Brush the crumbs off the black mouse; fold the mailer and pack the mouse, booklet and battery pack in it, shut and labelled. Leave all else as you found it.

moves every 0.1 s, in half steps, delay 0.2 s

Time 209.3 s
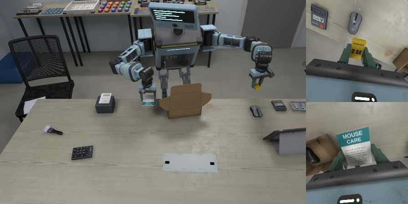C541 R478757549500600500400500504075e424718600 L652740550500600500402500482033e660705625

R586506548500492500500
R589508542500492500500
R594508526501490497500
R596510507501490497500
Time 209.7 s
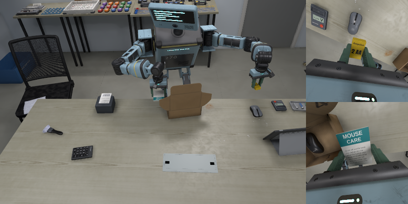C541 R496758561499600500400499499075e430719596 L652740550500600500402500482033e660705625

R594510485500490500500
R585510472500490500500
R553506477
hold
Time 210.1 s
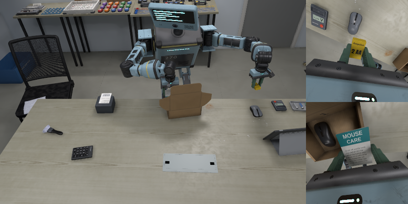C541 R516760562500600500400500492075e446720589 L652740550500600500402500482033e660705625

R499498498
hold
hold
hold
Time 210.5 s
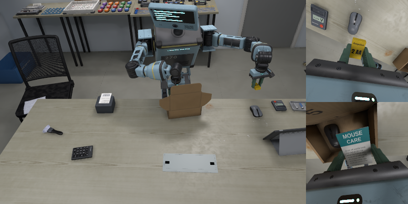C541 R523761559500600500401500489075e453720588 L652740550500600500402500482033e660705625

R509526478
R516556458
R513578464
R507584483
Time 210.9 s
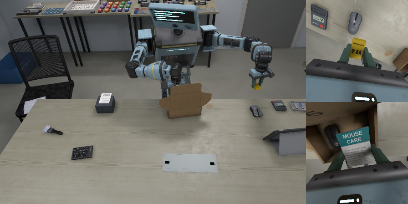C541 R523762557500600500401500489075e454721587 L652740550500600500402500482033e660705625

R503586496
R502582499
R502564499
R500542500
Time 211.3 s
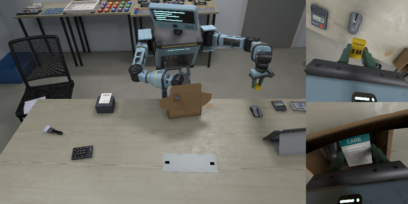C541 R525780552500600500401500489075e458729588 L652740550500600500402500482033e660705625

R498518501
hold
R500502500500502500500
hold
